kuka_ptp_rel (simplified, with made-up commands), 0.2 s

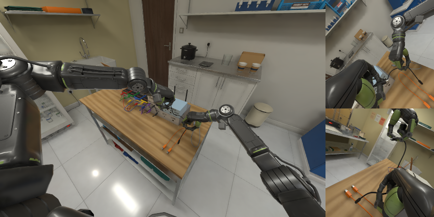R joints 57 17 -47 64 102 -73 -56, 534 9 149, -15 40 -91, 10 92 39, 0, tips 17 36 107, 19 49 108, 6 46 63, -10 43 55, -22 42 50. L joints 121 46 -117 110 85 -38 27, 521 120 289, 16 -3 -99, -74 66 -14, 0, tips 17 -36 106, 19 -54 108, 7 -45 62, -10 -42 56, -22 -42 51. Torso joints 468. Base. Head 16 39. Camera 107 24 628, 75 21 -63, 27 -96 0

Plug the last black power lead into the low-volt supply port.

R: PTP_REL {A1 0.02, A2 -0.04, A3 0.00, A4 -0.09, A5 0.00, A6 -0.01, A7 -0.04}
R: GRIP(0.6)
L: PTP_REL {A1 1.22, A2 -1.12, A3 -0.29, A4 2.51, A5 -10.19, A6 -4.96, A7 20.17}
